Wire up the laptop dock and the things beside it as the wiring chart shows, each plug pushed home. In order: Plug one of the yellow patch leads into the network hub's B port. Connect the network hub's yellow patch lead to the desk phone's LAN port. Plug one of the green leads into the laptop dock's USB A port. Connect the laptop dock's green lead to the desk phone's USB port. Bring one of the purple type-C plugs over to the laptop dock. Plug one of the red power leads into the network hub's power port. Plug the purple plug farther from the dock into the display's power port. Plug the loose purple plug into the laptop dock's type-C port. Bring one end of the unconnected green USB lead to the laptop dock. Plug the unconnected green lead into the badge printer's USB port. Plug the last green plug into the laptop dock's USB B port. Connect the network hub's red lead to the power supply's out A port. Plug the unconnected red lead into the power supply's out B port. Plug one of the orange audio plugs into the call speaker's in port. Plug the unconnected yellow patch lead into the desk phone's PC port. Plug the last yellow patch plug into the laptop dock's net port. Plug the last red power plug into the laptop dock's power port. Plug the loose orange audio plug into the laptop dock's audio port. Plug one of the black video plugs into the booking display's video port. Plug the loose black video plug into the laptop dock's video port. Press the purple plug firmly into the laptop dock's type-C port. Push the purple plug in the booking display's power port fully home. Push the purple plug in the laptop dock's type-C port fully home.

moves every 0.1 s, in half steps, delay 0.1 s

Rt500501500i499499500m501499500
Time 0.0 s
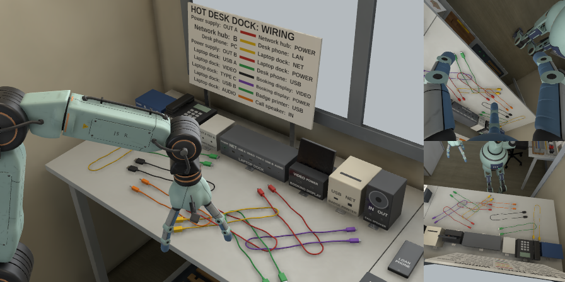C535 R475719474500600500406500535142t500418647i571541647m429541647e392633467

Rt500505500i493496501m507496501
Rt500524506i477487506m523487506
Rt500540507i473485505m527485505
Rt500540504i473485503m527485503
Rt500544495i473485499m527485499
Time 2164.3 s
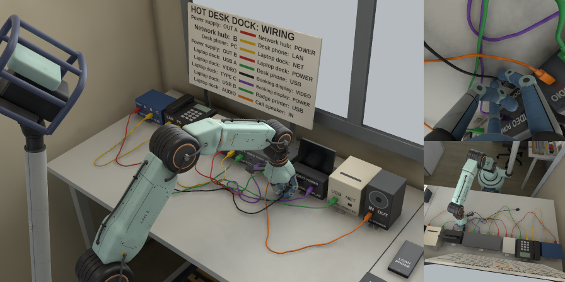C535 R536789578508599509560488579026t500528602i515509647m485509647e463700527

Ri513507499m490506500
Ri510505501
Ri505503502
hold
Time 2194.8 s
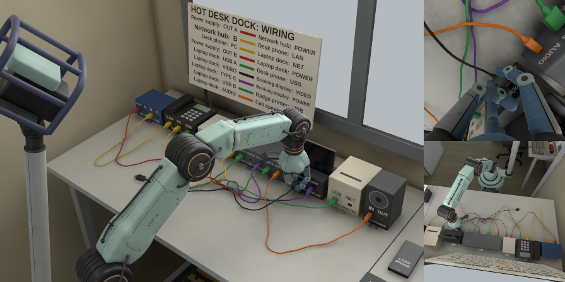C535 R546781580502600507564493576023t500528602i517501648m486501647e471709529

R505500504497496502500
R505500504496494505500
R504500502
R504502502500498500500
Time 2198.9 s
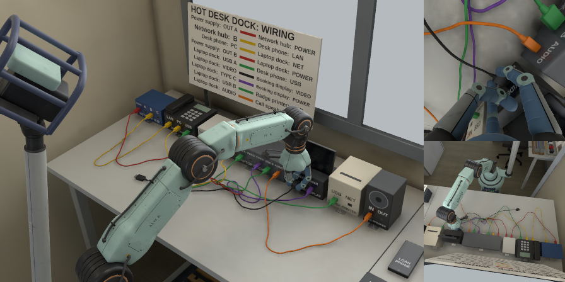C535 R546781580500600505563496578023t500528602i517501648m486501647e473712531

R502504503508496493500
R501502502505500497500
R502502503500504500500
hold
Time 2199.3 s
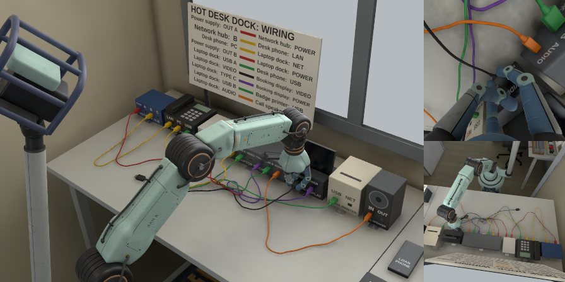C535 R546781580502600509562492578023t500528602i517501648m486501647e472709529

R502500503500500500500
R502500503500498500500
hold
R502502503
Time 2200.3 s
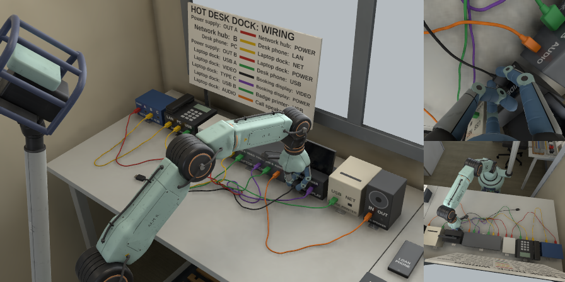C535 R546781580502600508563493578023t500528602i517502648m486501647e472710530

hold
R500500500
hold
hold
Ri504502500m492504500
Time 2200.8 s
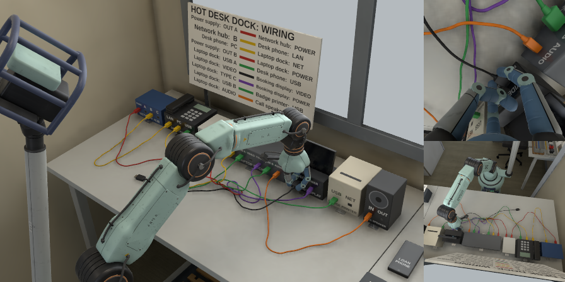C535 R546781580502600508563493578024t500528602i517503648m486503647e472709529

Ri507504500m487507499
Ri509506500m489507498
Ri506504500m492505500
Ri499503500m501502501
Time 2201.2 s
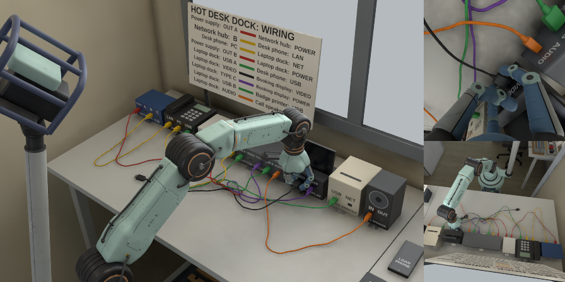C535 R546781580502600508563493578037t500528602i524507648m476509646e472709529

Ri496502499m504501501
Ri496502499m505501500
hold
Rm502500500
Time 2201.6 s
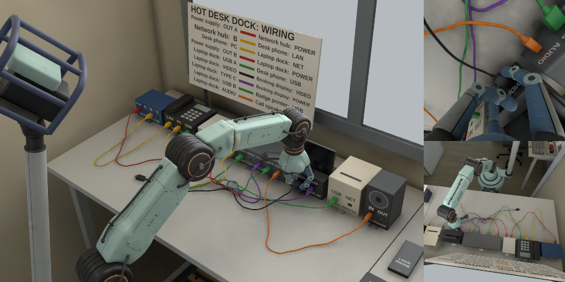C535 R546781580502600508562493578034t500528602i521511647m479511647e472709529

Ri499501500
Rm501500500
hold
R497502499502500499500
R492504493507502492500
R486508487514504485500
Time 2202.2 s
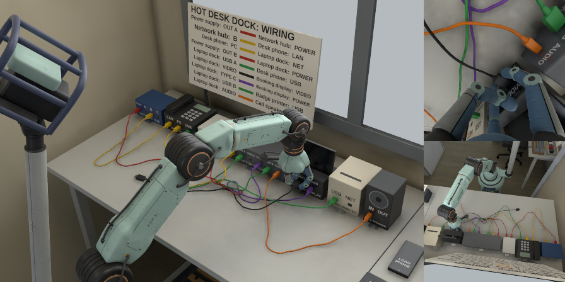C535 R546782580503600509563491578033t500528602i520512647m480511647e471709529

R483506487518504480500
R486506487517504481500
R491504492510504489500
hold
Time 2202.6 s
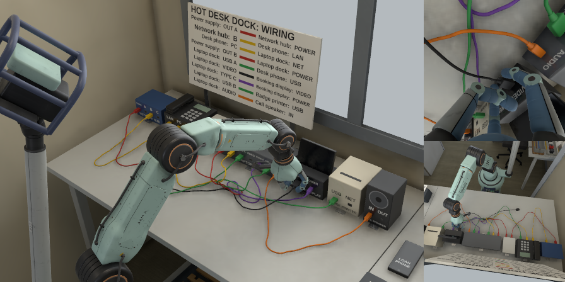C535 R543783577517596520563474573033t500528602i520512647m480511647e462697523

R501500502502500499500
hold
hold
Ri492495500m508495500
Ri489493500m511494500
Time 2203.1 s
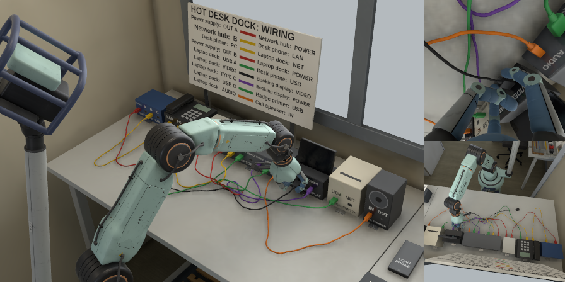C535 R543783578518596521563472573033t500528602i520512647m480511647e461696522

hold
Ri494497499
hold
hold
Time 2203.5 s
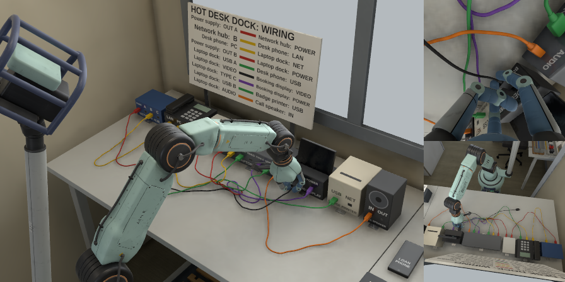C535 R543783578518596521563472573018t500528602i510505647m490506647e461696522

hold
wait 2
R501500502
R505500504
R506500506
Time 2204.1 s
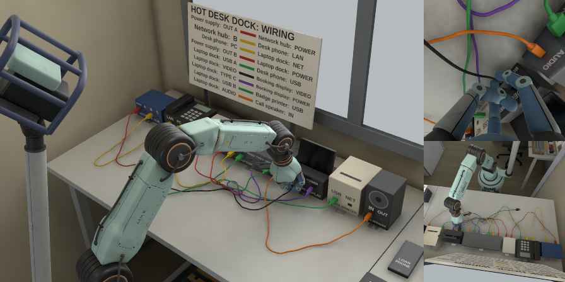C535 R543783578518596521563472573017t500528602i509505647m490506647e461696523

R506498506
R506496506m502500500
R507496508m503502500
R506496510i498504500m504504500
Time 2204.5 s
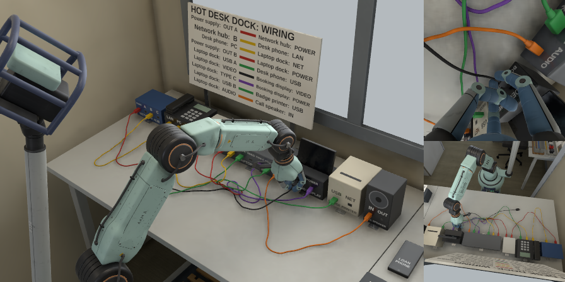C535 R544783579518596521563472573016t500528602i509503646m491503646e462697523

R506498510i497507501m504508501
R509500511i496511501m504513501
R510500513i495514501m504518501
R511498515i494518501m504521500
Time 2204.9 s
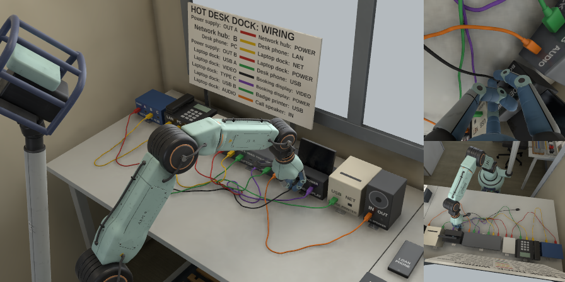C535 R545782579517596521563473573015t500528602i509501646m491500646e462698524

R512498516
hold
Ri500508501m502508502
Ri500512502m504512503
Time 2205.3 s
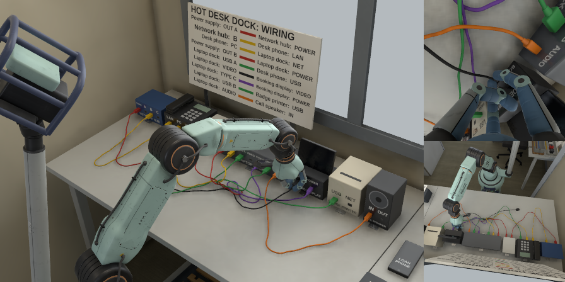C535 R545782579517597520563474573015t500528602i508501646m490500645e463698524

Ri500517502m505517503
R506498510i500523503m503522504
R499498503i501525504m500524504
R494500497i502525504m498525503
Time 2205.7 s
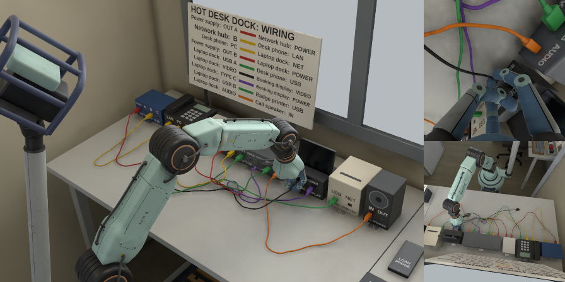C535 R545782579517596520563474573015t500528602i510500646m491499646e463698524

R492500493
R494498494
R499498498i499492499m502493498
R502498503i497483496m504485495
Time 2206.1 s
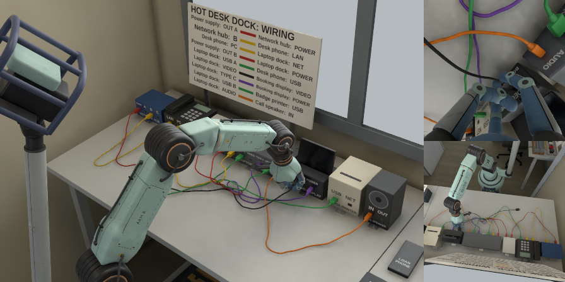C535 R542783577517596521563473573025t500528602i510513648m490513649e461696522

Ri496477493m506479492
Ri498494498m503494498
Ri507510501m491509501
Ri509514502m489513502
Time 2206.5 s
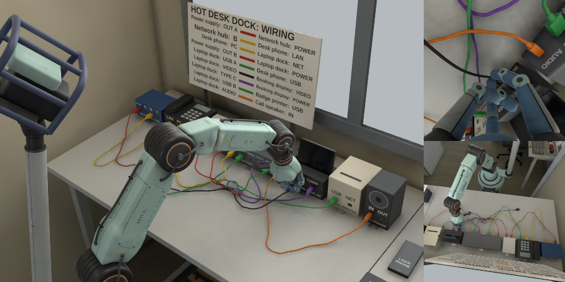C535 R543782578518596521563472573015t500528602i509496645m491498645e460696522

Ri510512501
hold
Rm498502500
hold
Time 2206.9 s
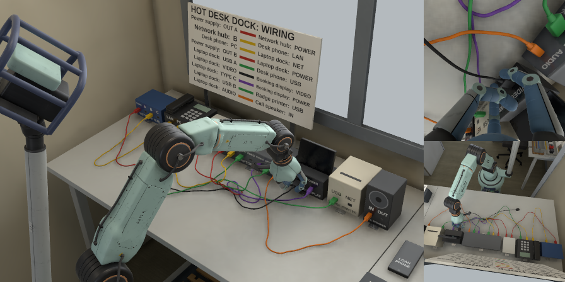C535 R543782577518596521563472573031t500528602i518510646m481510647e460695522

hold
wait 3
R495484496
R488468491498500501500
R462452490497500502500
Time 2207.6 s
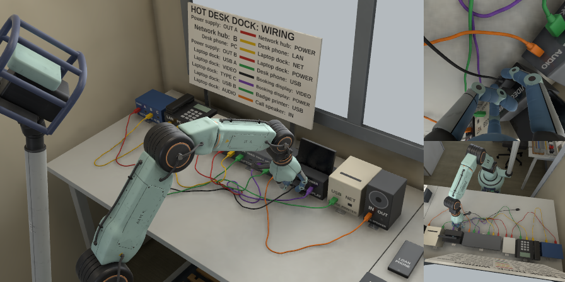C535 R542781577518596521563472573033t500528602i520511646m480511647e460695522

R435446496493500504500
R416458514491500508500
R408478537490500511500
R407492552489500509500
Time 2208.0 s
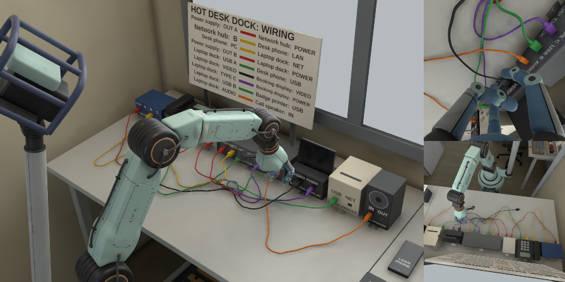C535 R529771577515597517563477574033t500528602i519511646m480511647e451688519

R409498555489500509500
R416504554493500508500
R429508546496500505500
R451506531498500504500
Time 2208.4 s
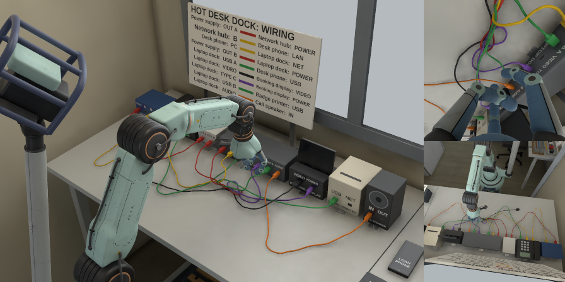C535 R510770588509599510565486575033t500528602i520511646m480511647e445687522

R470504520
R489502509
hold
R500500500
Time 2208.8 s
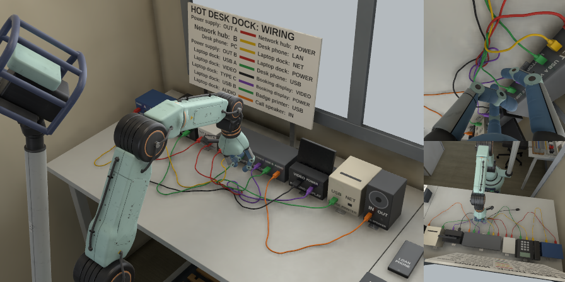C535 R502771593508599509565488575033t500528602i520511646m480511647e444687523

hold
hold
R491500505500492500500
R483500510500482500500
R479500515500464500500
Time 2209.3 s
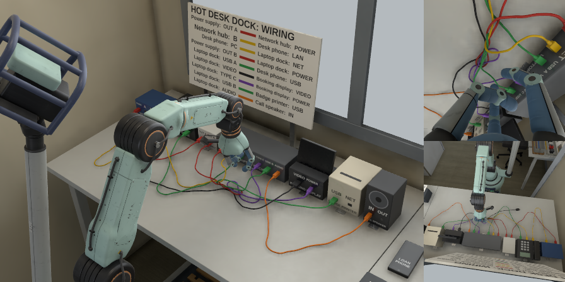C535 R502771593508599509563488577033t500528602i520511646m480511647e443687523

R477500516500448500500
R477500516500438500500
R479500515500434500500
R479502515500440500500
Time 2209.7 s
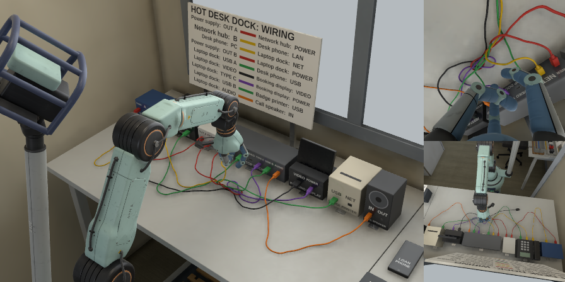C535 R497771597504599511532488594033t500528602i520511646m480511647e443687524

R479502515500450500500
R482500513500466500500
R487500510500484500500
R492500507
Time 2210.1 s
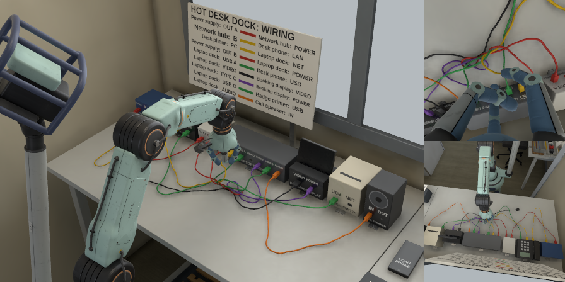C535 R492771600500599512495488599033t500528602i520511646m480511647e443688525

hold
hold
hold
hold
R482496501500498500500
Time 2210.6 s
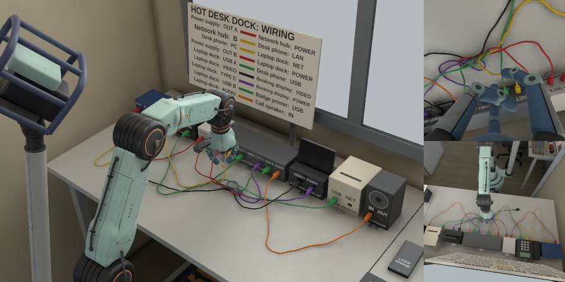C535 R491772601500599512493488599033t500528602i520511646m480511647e443688525

R461492504500494500500
R432490507500482500500
R409490511500468500500
R396492512501456502500
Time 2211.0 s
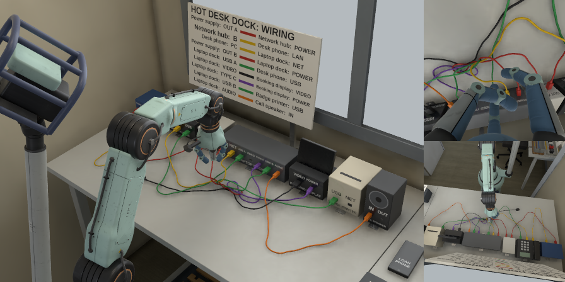C535 R480770602499599512483488598033t500528602i520511646m480511647e439686523

R396494512501448502500
R400500512498444501500
R398502511498442501500
R398508511499442503500
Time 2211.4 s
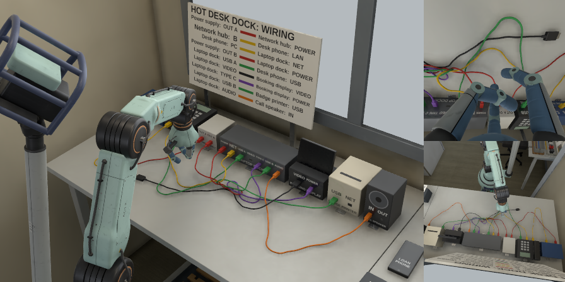C535 R457769605494599510446488584033t500528602i520511646m480511647e433683520

R396512512501444502500
R397518514501448502500
R399526513499454503500
R409538511499466503500
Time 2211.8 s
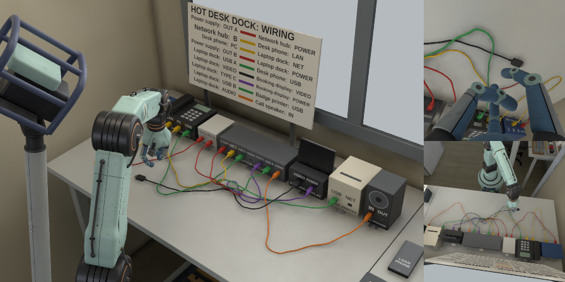C535 R434772608490599507417488555033t500528602i520511646m480511647e430682521

R430544511501480502500
R459538505
R480528502500498500500
R495514499
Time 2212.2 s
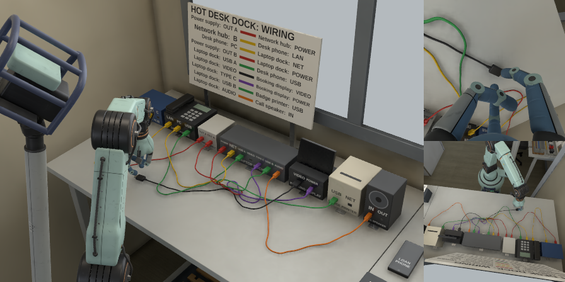C535 R421781609489599506411488544033t500528602i520511646m480511647e427684526

hold
hold
R501500502
hold
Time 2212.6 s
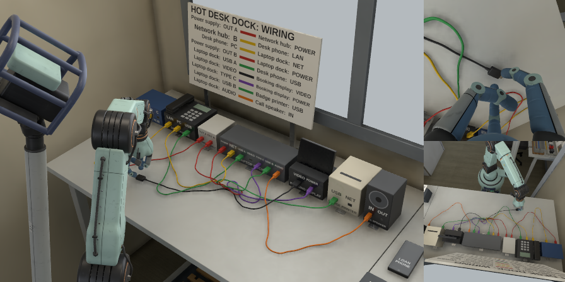C535 R421782609489599505411488543033t500528602i520511646m480511647e427684527

hold
R504506500500502500500
R509514499500506500500
R511518498501508502500
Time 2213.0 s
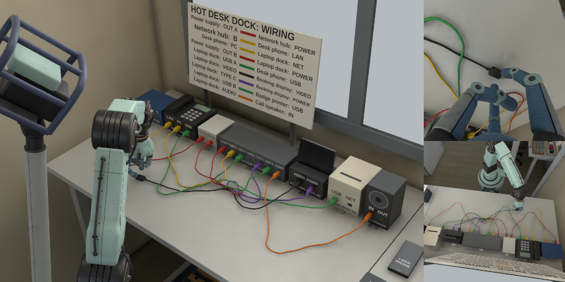C535 R422783609489599506411488545033t500528602i520511646m480511647e427684527

R511516498501506502500
hold
R502502499
hold
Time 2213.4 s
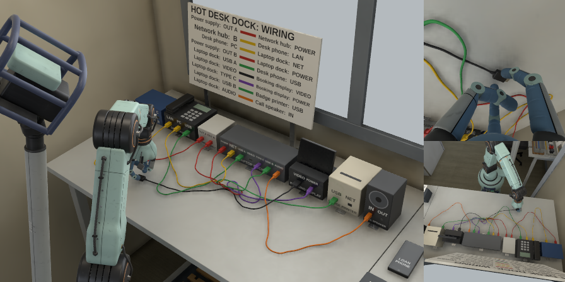C535 R423786609489599506413487548033t500528602i520511646m480511647e428685528

hold
R500502500
R500506500497502499500
R500508500
R500510500
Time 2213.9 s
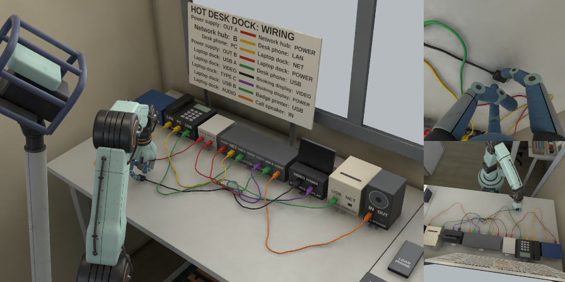C535 R424786609489599506413488548033t500528602i520511646m480511647e428685528

R500510500
R500510500
R500510500
R500510500
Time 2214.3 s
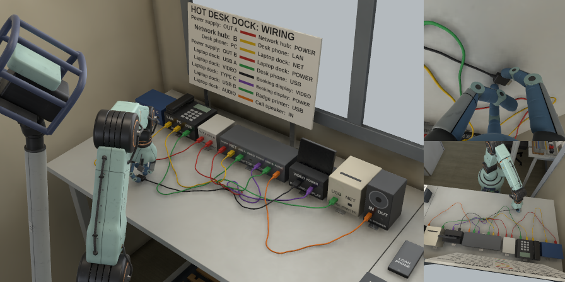C535 R423788609489599505413488549033t500528602i520511646m480511647e428686529

R500508500
R500500500
Ri501500501
Rm499500501
hold
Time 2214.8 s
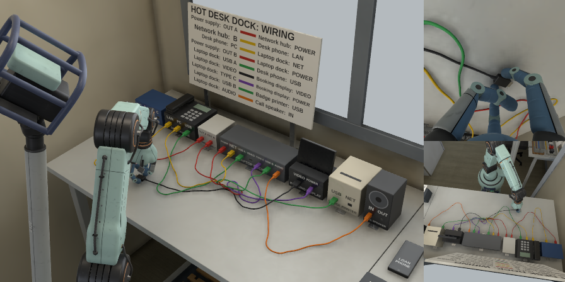C535 R424789609489599505413488549033t500528602i520511647m480511647e428686529

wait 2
R500500500m499501500
R500498500i500501500
Rm499501499
hold
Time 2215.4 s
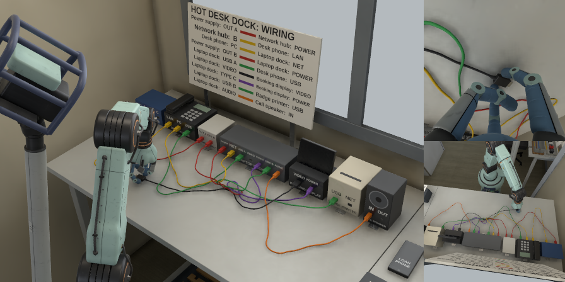C535 R424789609489599505413488549034t500528602i520511647m480512647e428686529

Ri500499500m501500500
Ri500499500
hold
Ri492495500m508495500
hold
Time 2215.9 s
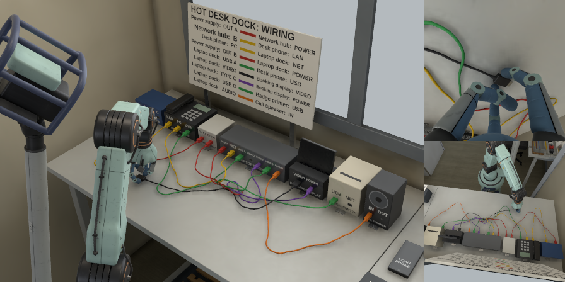C535 R424789609489599505413488549033t500528602i520511647m480512647e428686529

hold
Ri490496498m509495499
Ri486495495m514493496
Ri482494493m518492494
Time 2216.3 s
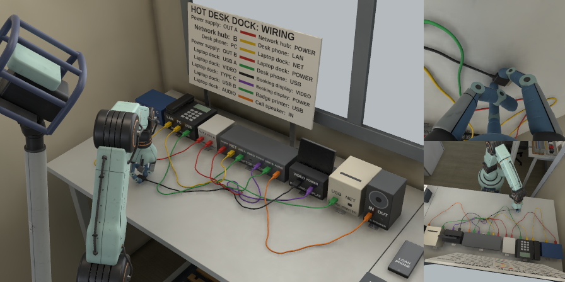C535 R423789609489599505413488549027t500528602i516508648m483508648e428686529

Ri479494490m521492491
Ri476496488m523494488
Ri474499487m523497488
hold
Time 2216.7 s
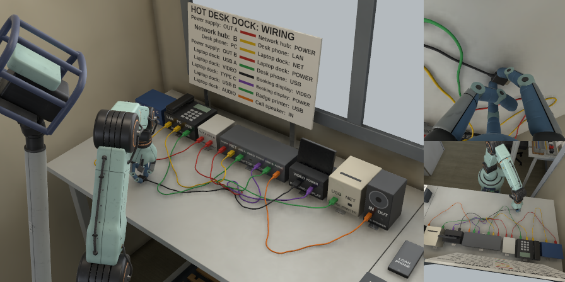C535 R423789609489599506413488548024t500528602i516505648m485505649e428686529

hold
hold
hold
R497490495500498500500
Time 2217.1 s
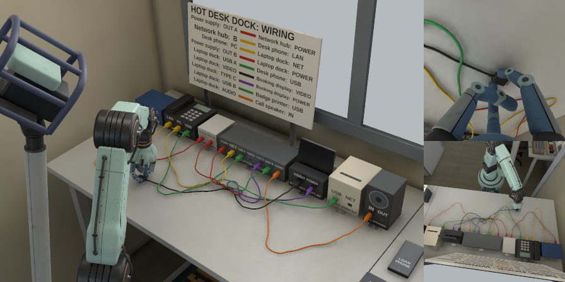C535 R423789609489599506413488549025t500528602i515506648m484506648e428686529

R492480491500494500500
R492482486500492500500
R494492482500490500500
R497496479500488500500
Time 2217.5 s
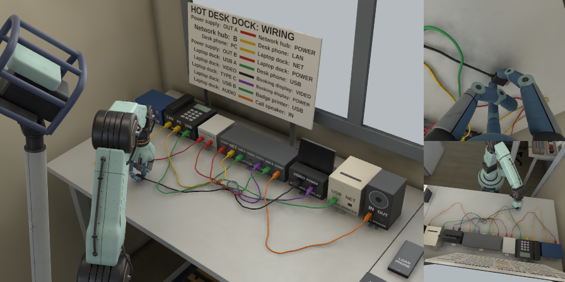C535 R422786607489599505411488544025t500528602i515506648m484506648e428684527

R497498474498488501500
R496498470498486501500
R497500467500484500500
R498498464500484500500
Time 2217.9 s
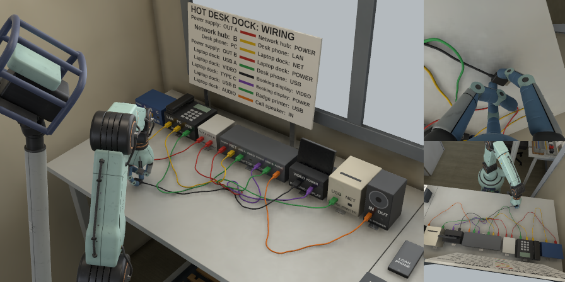C535 R421785601488599504407488535025t500528602i515506648m484506648e428682523

R498500462499484498500
R498500462499484498500
R498498462498484501500
R501498462498484501500
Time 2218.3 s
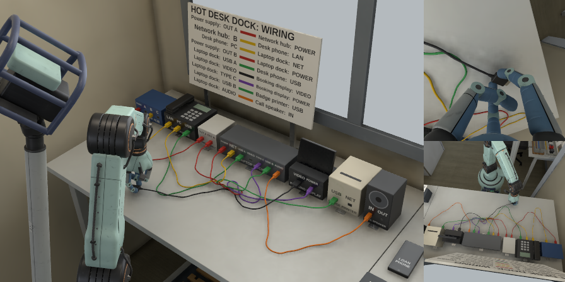C535 R421785592488599502403488523025t500528602i515506648m484506648e428680516

R503498461500486500500
R504498459500486500500
R505498458500486500500
R506500459500488500500
